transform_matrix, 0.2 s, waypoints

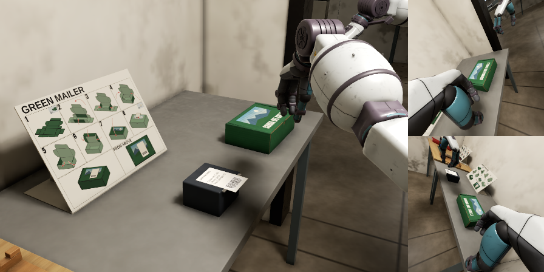R 612 -256 221, 0 -2 -100, 70 71 -2, 70, tips 22 13 153, 30 103 154, 6 103 154. L 615 255 219, 1 -1 -100, -71 70 -1, 28, tips 21 -34 153, 30 -82 155, 6 -82 155. Base. Camera 323 1223 596, 46 -78 -42, -86 -51 0
right matrix: -0.710 0.704 -0.001 0.612 0.704 0.710 -0.022 -0.256 -0.015 -0.016 -1.000 0.221; gripper: 0.070; thumb: 0.022 0.013 0.153; index: 0.030 0.103 0.154; middle: 0.006 0.103 0.154
left matrix: -0.701 -0.713 0.012 0.615 -0.713 0.701 -0.009 0.255 -0.002 -0.015 -1.000 0.219; gripper: 0.028; thumb: 0.021 -0.034 0.153; index: 0.030 -0.082 0.155; middle: 0.006 -0.082 0.155
base: 0.000 0.000 0.000

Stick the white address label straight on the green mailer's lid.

right matrix: -0.710 0.704 -0.001 0.612 0.704 0.710 -0.021 -0.257 -0.014 -0.016 -1.000 0.221; gripper: 0.069; thumb: 0.022 0.014 0.153; index: 0.030 0.101 0.154; middle: 0.006 0.102 0.154
left matrix: -0.688 -0.725 0.034 0.615 -0.725 0.688 -0.021 0.259 -0.009 -0.039 -0.999 0.224; thumb: 0.021 -0.034 0.154; middle: 0.006 -0.082 0.154
